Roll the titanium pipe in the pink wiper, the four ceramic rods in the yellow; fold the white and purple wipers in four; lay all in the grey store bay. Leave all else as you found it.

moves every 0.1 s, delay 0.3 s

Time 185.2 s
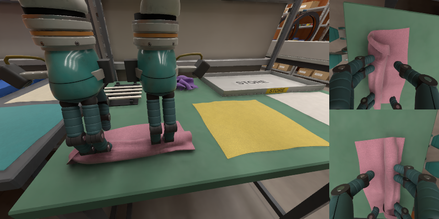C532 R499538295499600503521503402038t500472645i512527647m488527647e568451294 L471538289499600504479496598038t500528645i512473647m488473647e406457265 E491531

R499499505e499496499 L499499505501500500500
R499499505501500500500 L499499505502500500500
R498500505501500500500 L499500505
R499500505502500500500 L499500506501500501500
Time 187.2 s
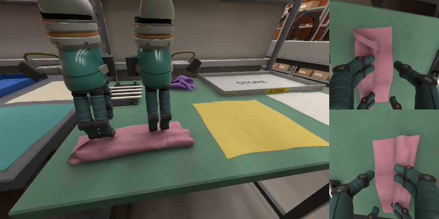C532 R497538304498600510521510403038t500472645i512527647m488527647e567450294 L469537298498600510479490597038t500528645i512473647m488473647e406457265 E491531

R501493494 L501493494
R504493489497500499500 L504494490498500500500e502493500
R507497486494500499500 L507498487494500499500i500497500
R510501486491500498500 L511501486491500498500
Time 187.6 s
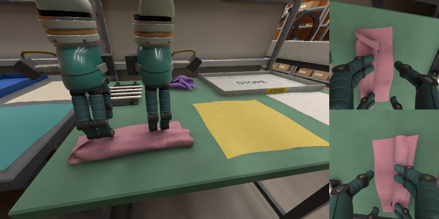C532 R497537303498600510521510403043t500469645i512529647m488529647e567450294 L469536297498600510479490597043t500531645i512471647m488471647e406457265 E491531

R511505487490500498500 L512505488490500498500
R507510490494500499500 L508511491494500499500
R503515493 L503515493
R500514495 L500514496
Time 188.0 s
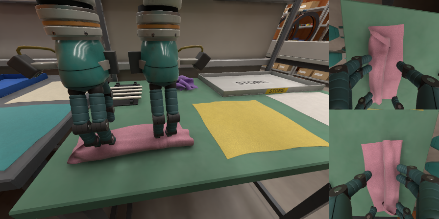C532 R500536297500600500521500402050t500466645i512533647m488533647e569450294 L473536291500600500479500598050t500534645i512467647m488467647e407456266 E491531

R500510498 L500510499
R500506500 L500505500
L500502500
hold
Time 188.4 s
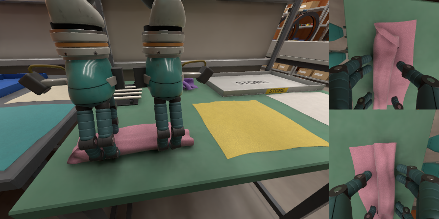C532 R501541294501600496521496402050t500466645i512533647m488533647e570453294 L474541289500600497479503598050t500534645i512467647m488467647e409460267 E491531

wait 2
R500501502 L499500502
R499501504 L499501505
R499501505 L499502506
R499501506 L499501506
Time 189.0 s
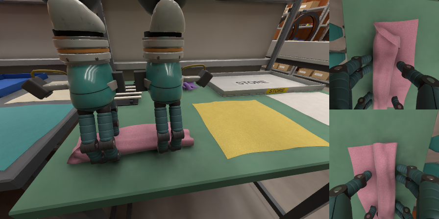C532 R501542294501600496521496402050t500466645i512533647m488533647e570454294 L475542289500600497479503598050t500534645i512467647m488467647e409461267 E491531

R499500506 L499499505
R499498505e498496500 L499498505
R499497504501500500500 L499497504501500500500
R499497504 L499497504
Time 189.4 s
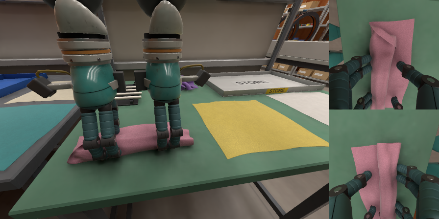C532 R501543296501600496521496402050t500466645i512533647m488533647e569455294 L474543291500600497479503598050t500534645i512467647m488467647e409461267 E491531

R499496504501500500500 L500496504501500500500
R499497505501500500500 L500497504501500500500
R499497505502500501500 L499497505501500500500
R499497505 L498497505501500500500
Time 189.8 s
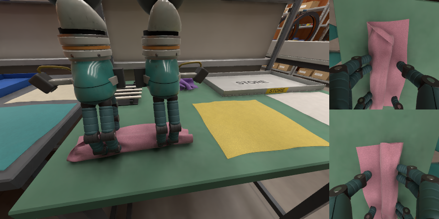C532 R501542298501600497521497402050t500466645i512533647m488533647e569454294 L474542293500600498479502598050t500534645i512467647m488467647e409460268 E491531

R500497505501500500500 L499497504502500501500
R500497505501500500500 L499498505
R499498505 L499498505501500500500
R499498505501500500500 L499497505501500500500
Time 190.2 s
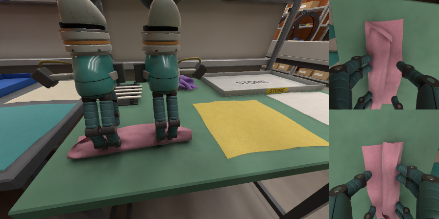C532 R500540300500600499521499402050t500466645i512533647m488533647e569453294 L473540295500600499479501598050t500534645i512467647m488467647e409460267 E491531

R499498504501500500500 L499497505
R499497505502500500500 L499498505501500500500
R499498506 L499498505501500500500
R498498505501500500500 L499498505501500500500
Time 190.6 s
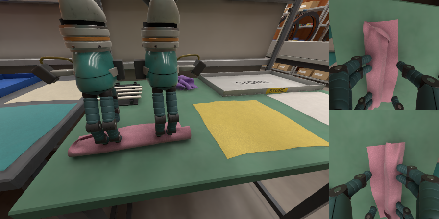C532 R500539303500600500521500402050t500466645i512533647m488533647e569452294 L473539297499600501479499598050t500534645i512467647m488467647e409459267 E491531

R498498505501500501500 L499498505501500500500
R499498506 L499498506502500500500
R500499506501500500500 L499498506
R499499505501500500500 L499499505501500501500
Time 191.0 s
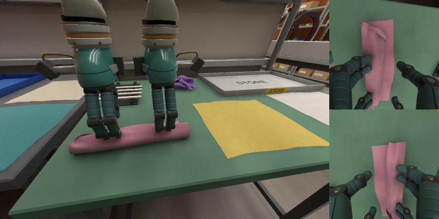C532 R499538305500600502521502402050t500466645i512533647m488533647e568452294 L472538299499600502479498598050t500534645i512467647m488467647e409458268 E491531

R498499505502500500500 L499499505501500501500
R499499505 L499499505
R499499505501500500500 L499500505501500500500
R499500505501500501500 L499500505502500500500
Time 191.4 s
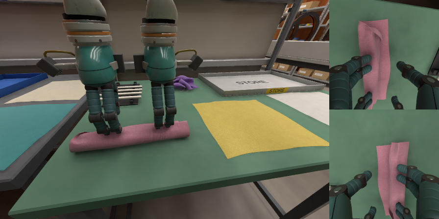C532 R499538307499600504521504402050t500466645i512533647m488533647e568452294 L472537302499600504479495598050t500534645i512467647m488467647e410458268 E491531

R499500505 L499500505
R499500506501500500500 L499500506501500500500
R499500506502500500500 L499500506501500500500
R499501505 L499500505502500500500
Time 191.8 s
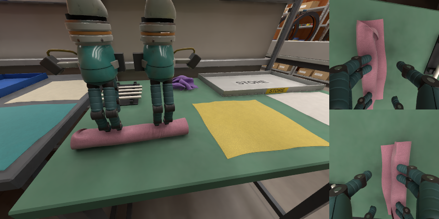C532 R498537309499600506521506402050t500466645i512533647m488533647e568452294 L471537304498600506479493598050t500534645i512467647m488467647e410458268 E491531

R499501505 L499501505
R499501505501500500500 L499501505501500501500
R499501505502500500500 L499501505501500501500
R499501504 L499501504
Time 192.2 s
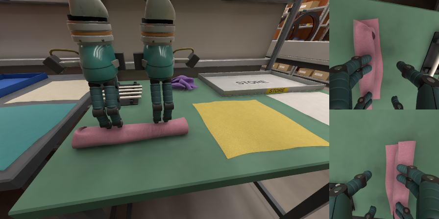C532 R498537312498600508521508403050t500466645i512533647m488533647e568452294 L471537306498600508479492597050t500534645i512467647m488467647e410458268 E491531

hold
hold
hold
R501497498 L501496498
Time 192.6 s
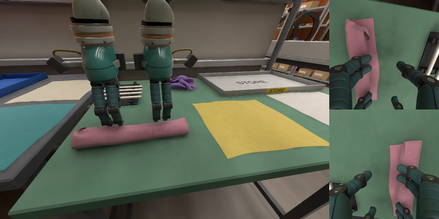C532 R497538314498600509521510403050t500466645i512533647m488533647e567453294 L470538309497599510479490597050t500534645i512467647m488467647e411458268 E491531

R501494495 L501493495
R501493490498500500500e502492498 L502493490499500499500e498492498
R502496486496500500500 L503496485496500499500
R504498484495500499500 L503499484494500499500
R505501483494500498500 L504502484494500499500
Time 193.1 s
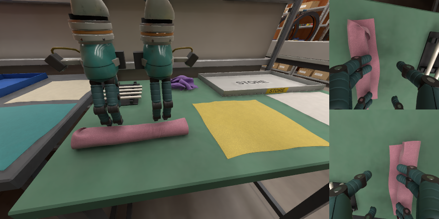C532 R498536313498600509521510403050t500466645i512533647m488533647e567452294 L471536308497599510479490597050t500534645i512467647m488467647e410457268 E491531

R504503485493500499500 L505503485494500499500
R504506485493500499500 L505505485493500499500
R503511489496500499500 L503511490495500499500
R501514494 L501515495
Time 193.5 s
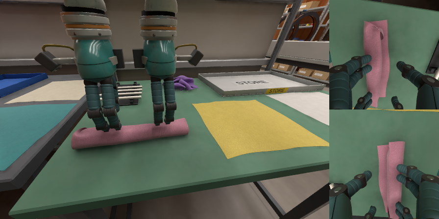C532 R499536306500600503521503402050t500466645i512533647m488533647e568451294 L472536301499600503479497598050t500534645i512467647m488467647e410457268 E491531

R500513498 L500513497
R500509499 L500509498
R501505500 L501505500
hold
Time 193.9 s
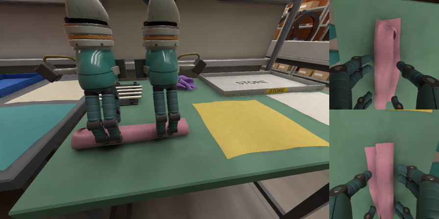C532 R500540301501600496521496402050t500466645i512533647m488533647e569454294 L473540296500600496479504598050t500534645i512467647m488467647e410460268 E491531

L500500500
hold
hold
R499501502 L499501503
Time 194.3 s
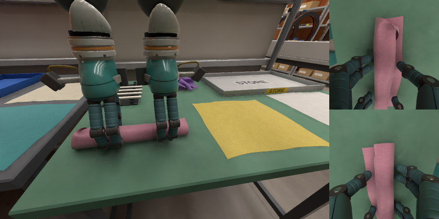C532 R501542301501600496521496402050t500466645i512533647m488533647e569456295 L474542296500600496479504598050t500534645i512467647m488467647e411461268 E491531

R499502505 L499501505
R499502505 L499501505
R499500505 L499501506
R499499506 L499500506
R499498505e497496500 L499498505501500500500
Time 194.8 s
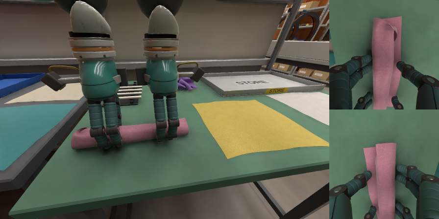C532 R500543302501600496521496402050t500466645i512533647m488533647e568456295 L473543297500600496479504598050t500534645i512467647m488467647e411461268 E491531

R499497504501500500500 L499497504
R498497504 L499496504501500500500
R499497505501500500500 L499496505501500500500
R499497505501500500500 L499497505501500500500
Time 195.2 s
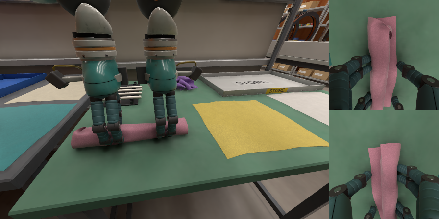C532 R500543305501600496521496402050t500466645i512533647m488533647e568456295 L473543299500600497479503598050t500534645i512467647m488467647e411462268 E491531

R499497505502500501500 L499497504501500501500
R499497504 L499497504501500501500
R499497504501500500500 L499497505501500500500
R499497505501500500500 L499498505501500500500
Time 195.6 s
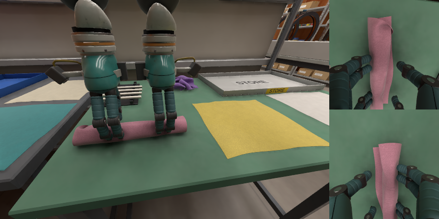C532 R499541307501600498521498402050t500466645i512533647m488533647e567455295 L472541301500600498479502598050t500534645i512467647m488467647e411461268 E491531

R499497505 L499498505502500500500
R499497506501500500500 L499498505
R499498505 L499498505
R499498505501500500500 L499497505501500500500
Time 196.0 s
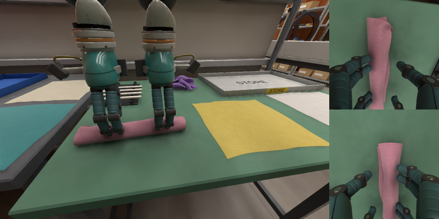C532 R499540309500600500521500402050t500466645i512533647m488533647e567454295 L472540303500600500479500598050t500534645i512467647m488467647e411460269 E491531

R499498505 L499498505
R499498505502500500500 L499498505501500501500
R499499505 L499498505501500501500
R499499505501500501500 L499498505
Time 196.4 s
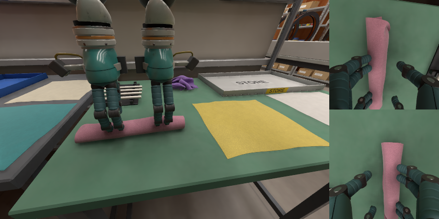C532 R498539311500600501521501402050t500466645i512533647m488533647e567454295 L472539305500600501479499598050t500534645i512467647m488467647e411460269 E491531

R499499506501500501500 L499499505501500500500
R499499506 L499499506502500500500
R499498505501500500500 L499498506
R499499505 L499499505501500500500
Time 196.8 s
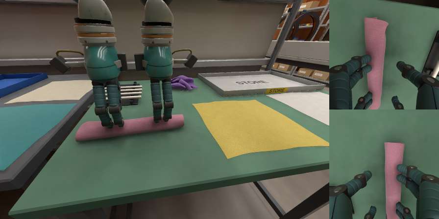C532 R498538313499600503521503402050t500466645i512533647m488533647e566454295 L471538308499600503479497598050t500534645i512467647m488467647e412459269 E491531

R499500506502500500500 L499500505501500500500
R499500506 L499500506
R499501505 L499500506501500500500
R499501505501500500500 L499500505502500500500
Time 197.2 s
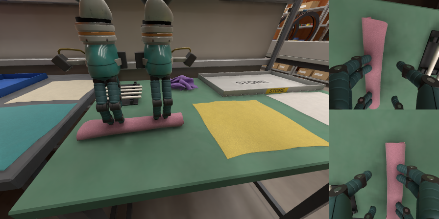C532 R497537316499600504521504402050t500466645i512533647m488533647e566454295 L471537310499600505479495598050t500534645i512467647m488467647e412459269 E491531

R499501506 L499500505
R499502506502501501500 L499501506501500501500
R499502505 L499501506501500501500
R500502505502500500500 L499501506
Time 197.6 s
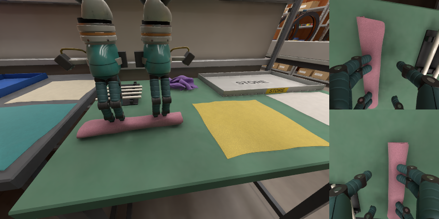C532 R497537318499600506521506402050t500466645i512533646m488533647e565454295 L470537313499600507479493598050t500534645i512467647m488467647e412459269 E491531

R499503505 L499502505502500500500
R499503506502500500500m500501500 L499502505
R499502505 L499502505
R499502503 L499501503501500500500
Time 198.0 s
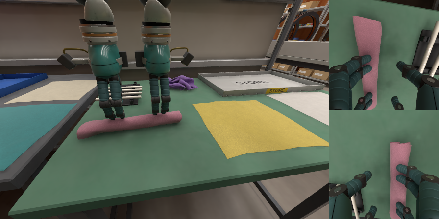C532 R496537320498600508520508402049t500466645i512532646m488532647e565455295 L469538315498600508479492597050t500534645i512467647m488467647e413459270 E491531

Ri500501501m500501500 Lm500499500
hold
Rm500502500
hold
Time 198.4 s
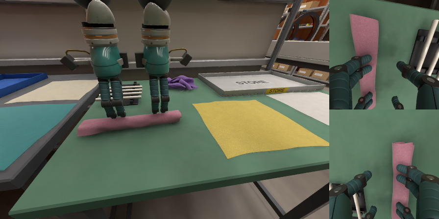C532 R496538323498600509520509403049t500466645i512532646m488532646e564455295 L469538317498600510479490597050t500534645i512467647m488467647e413460270 E491531

R500500500i500502500 Lt500497500i500503500m500503500
R501494500m500501501 L500496500t500489500i500512500m500512500
R503486500e504488498 L499490500t500489500i500512500
R508479500 L496483500501500500500t500498500i500502500m500502500
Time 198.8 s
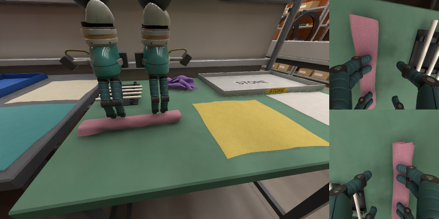C532 R496538323498600509520509403050t500466645i512532647m488533646e564455295 L469538317498599510479490597050t500534645i512467647m488467647e413460270 E491531

R515476500i500499500m500499500 L491481500502501501500t500490498i500508498m500508498
R523479499500501500500 L485486501504501501500t500498500i500501500m500501500
R528485497 L480491503505501501500t500489497i500509498m500509498
R531489496500501500500 L477494504505501501500t500500501i500501501m500501501
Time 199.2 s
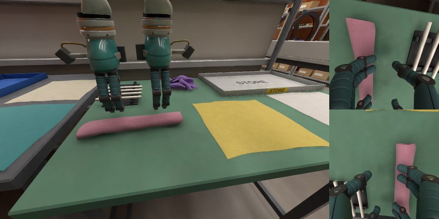C532 R498533322498600510520510403051t500466645i512534647m488534647e566451294 L468534317498599511479489597031t500525645i512477647m488477647e412457269 E491531

R532491495500501500500e530489492 L476496504504501501500t500495499i500504499m500504499e484493489
R532493495499501500500e528490491 L476497505503501500500t500503502i500498501m500498501
R532495494499501500500 L477497505503501500500
R532496494 L477499505503501501500
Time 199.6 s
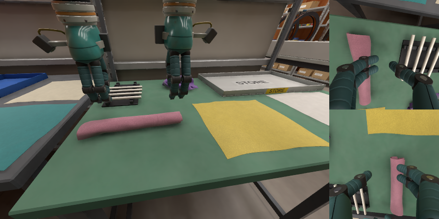C532 R509525322498599510519510402050t500466645i512533647m488534647e578446292 L460529318496598517481482597019t500518644i512482646m488482646e406454265 E491531

R532496494 L476499506503501501500
R532497494500501500500 L476499506t500501500
R532498494 L476499506502500500500
R532499494e525495484 L477500506503500500500
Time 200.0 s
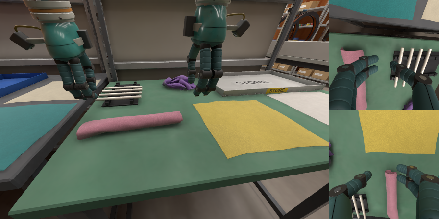C532 R523523319498600509518510402050t500466645i512533647m488534647e591443287 L450528320496597522483478596023t500520645i512481646m488480646e399452260 E491531

R533499494 L476500505503500501500
R532498494500501499500 L476500506502501501500
R533500493 L477500506502501500500
R533500494 L477500506502500500500
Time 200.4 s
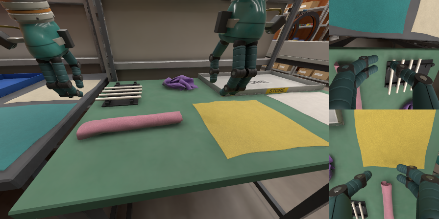C532 R537522316498600510517510402050t500466645i512533647m488534647e604442281 L439527322496597525483474595024t500521645i512480647m488480646e394453256 E491531

R532500494499500500500 L477500505502500501500
R525500495 L482500505
R517500497 L487500503501500500500
R509500498 L493500502
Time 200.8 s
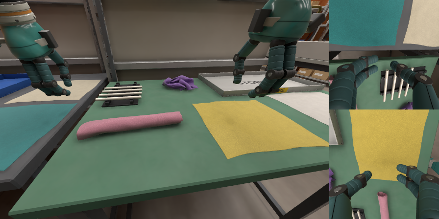C532 R552521314498600510516510402050t500466645i512533647m488534647e615441272 L429527325495596529484471594024t500521645i512480647m488480646e389453251 E491531

hold
hold
hold
B500499500
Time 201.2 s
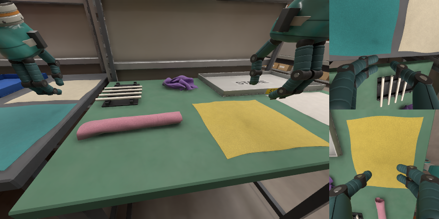C532 R560521312498600509516509402050t500466645i512533647m488534647e621442267 L423527326495595530485469594024t500521645i512480647m488480646e387454249 E491531

B500495500
B500488500
B500482500
B500477500
L501500500 B500472501
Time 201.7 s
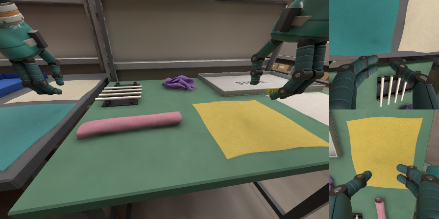C532 R561521312498600509516509402050t500466645i512533647m488534647e623442267 L424527327495595530484469594024t500521645i512480647m488480646e389454250 E491531

B500468501
B500466501
B500466500
B500466500
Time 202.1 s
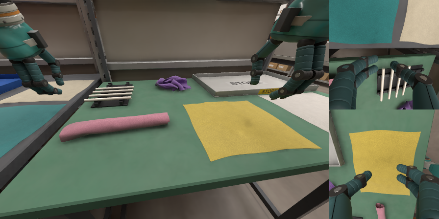C532 R559521313498600509516509402050t500466645i512533647m488534647e621441268 L422527328495595530485469594024t500521645i512480647m488480646e388453252 E491531

B500467500
B500470501
B500474501
B500478500
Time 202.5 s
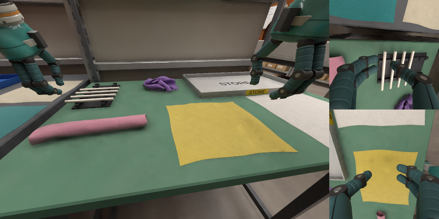C532 R562524318498600509515509402050t500466645i512533647m488534647e622444272 L425530334495595530485469594024t500521645i512480647m488480646e389456257 E491531

B500483500
B500490500
hold
hold
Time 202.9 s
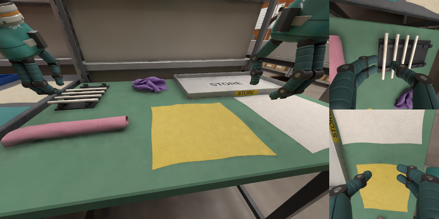C532 R561523315498600509516509402050t500466645i512533647m488534647e621444269 L424529330495595530485469594024t500521645i512480647m488480646e388455253 E491531

hold
hold
hold
L501503501
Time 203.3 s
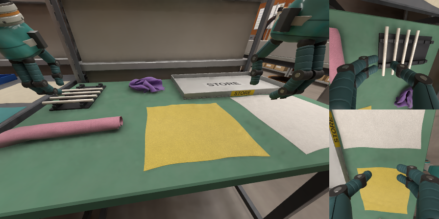C532 R558524314498600509515509402050t500466645i512533647m488534647e618444268 L421530329495595530485469594024t500521645i512480647m488480646e385456252 E491531

L501506503
L501509504500501500500
L501510505
L501512505
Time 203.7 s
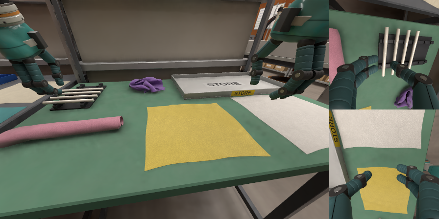C532 R559524314498600509515509402050t500466645i512533647m488534647e619444268 L422530329495595530485469594024t500521645i512480647m488480646e385456252 E491531

L501512505500501500500
L500512504
L500512504
L500512504
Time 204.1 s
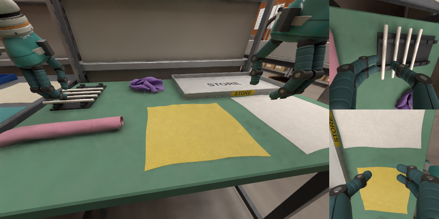C532 R559524314498600509515509402050t500466645i512533647m488534647e619444268 L422534331495595530486469594024t500521645i512480647m488480646e387459254 E491531

L500512504
L499510503
L500507502
hold
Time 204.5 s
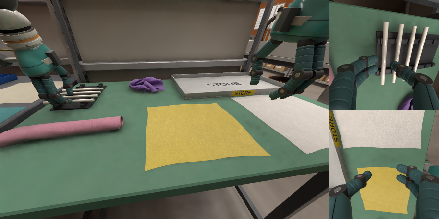C532 R559524314498600509515509402050t500466645i512533647m488534647e619444268 L422540333496595530487470594024t500521645i512480647m488480646e388463256 E491531

hold
hold
hold
L499500500
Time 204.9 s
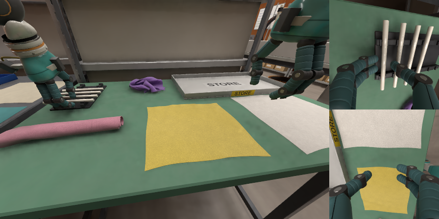C532 R559524314498600509515509402050t500466645i512533647m488534647e619444268 L422543334496595530487470594024t500521645i512480647m488480646e389464257 E491531

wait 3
Lt500495500i500505500m500505500
hold
Lt500495500i500505500m500505500
Lt500495500i500505500m500505500
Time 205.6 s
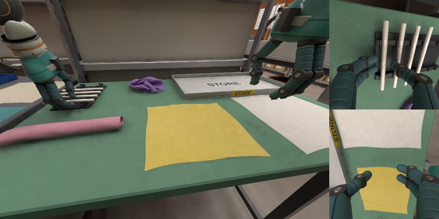C532 R559524314498600509515509402050t500466645i512533647m488534647e619444268 L422543334496595530487470594024t500521645i512480647m488480646e389464257 E491531

Lt500495500i500505500m500505500
Lt500495500i500505500m500505500
Lt500495500i500502500m500505500
Lt500499500m500501500
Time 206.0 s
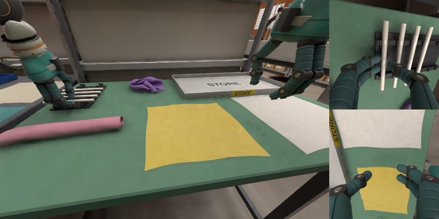C532 R559524314498600509515509402050t500466645i512533647m488534647e619444268 L422543334496595530487470594011t500514645i512486647m488486647e389464257 E491531

Lt500496498i500504498m500503498
Lt500493496i500507497m500506497
Lt500491495i500509496m500508496
Li500508497m500508497
Lt500492497i500508497
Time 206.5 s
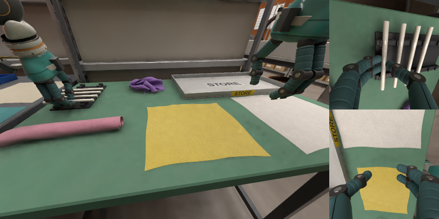C532 R559524314498600509515509402050t500466645i512533647m488534647e619444268 L422543334496595530487470594006t500511646i512488647m488488647e389464257 E491531

hold
hold
L500491499
L502482497
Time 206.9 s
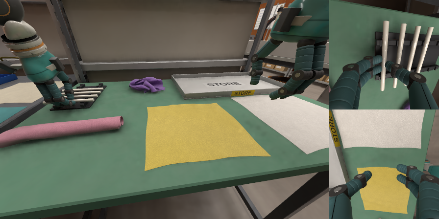C532 R559524314498600509515509402050t500466645i512533647m488534647e619444268 L422543334495595530487470594005t500510645i512489646m488489646e389464257 E491531

L511477493
L521478490
L529483489
L534490489
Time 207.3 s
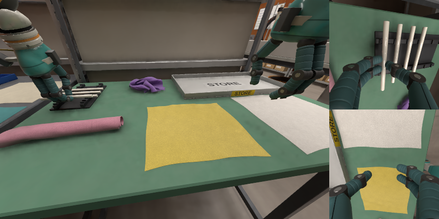C532 R559524314498600509515509402050t500466645i512533647m488534647e619444268 L424537332496595530487469594005t500511645i512489646m488489646e388460256 E491531

L535496488e512493510
L536499487
L536500487
L536501487
